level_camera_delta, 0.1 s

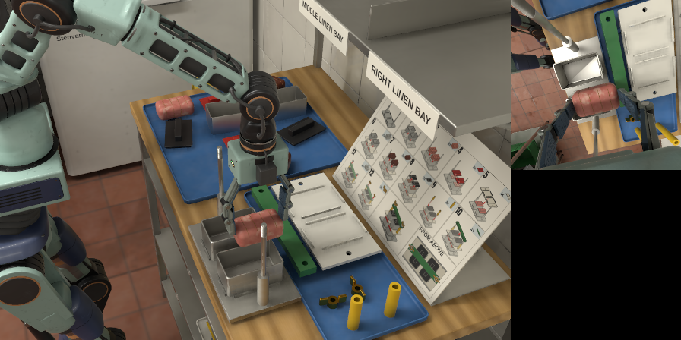R 4 833 862, 0 100 1, 93 0 37, 97. Base. Camera 970, 0 64 77, 100 0 0

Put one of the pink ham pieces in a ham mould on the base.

R489506467499500500499 B500500500
